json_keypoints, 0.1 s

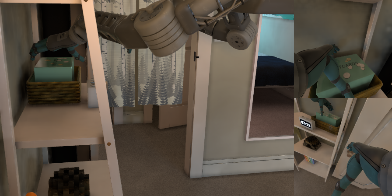R 220 -500 1087, -4 26 -97, 100 1 -4, 96, tips 15 -36 106, 21 130 107, 4 130 108, -13 131 104. L 582 -240 1116, 12 -57 -81, -99 0 -15, 96, tips 15 36 107, 21 -129 108, 4 -130 109, -13 -129 106. Base. Camera 461 968 1341, -15 -94 -30, -99 15 2
{"right": {"points": [224.8, -531.2, 1203.3, 162.0, -500.7, 1089.8, 277.9, -499.9, 1085.1], "thumb": [15.2, -36.3, 105.8], "index": [20.9, 129.9, 106.6], "middle": [3.8, 130.4, 108.3], "ring": [-12.7, 131.1, 104.4]}, "left": {"points": [567.1, -172.3, 1213.2, 524.5, -240.5, 1107.0, 639.2, -240.3, 1124.2], "thumb": [14.8, 35.9, 106.5], "index": [21.0, -129.2, 107.7], "middle": [3.8, -130.1, 108.9], "ring": [-12.7, -128.8, 105.9]}, "base": [0.0, 0.0, 0.000]}

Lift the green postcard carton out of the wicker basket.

{"right": {"points": [225.1, -531.2, 1203.3, 162.3, -500.7, 1089.8, 278.2, -499.9, 1085.1], "thumb": [15.2, -35.9, 106.4], "index": [20.9, 130.3, 107.1], "middle": [3.9, 130.4, 108.2], "ring": [-12.6, 130.9, 104.8]}, "left": {"points": [582.3, -170.4, 1202.3, 531.8, -238.6, 1099.5, 647.6, -237.6, 1107.4], "thumb": [14.8, 33.8, 108.1], "index": [21.0, -127.7, 108.7], "middle": [3.8, -128.1, 109.8], "ring": [-12.7, -126.8, 107.3]}}
